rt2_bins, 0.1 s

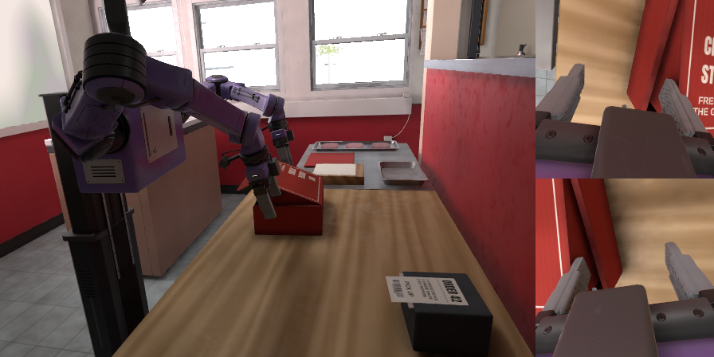R 451 -98 934, 22 21 -95, 1 -98 -22, 92. L 449 271 935, 22 -21 -95, 1 -98 22, 92. Base. Camera 602 -975 1264, -17 94 -29, 99 16 -6

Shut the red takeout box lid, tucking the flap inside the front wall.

0 127 122 132 125 130 128 0 128 134 134 128 128 128 0 128 128 128
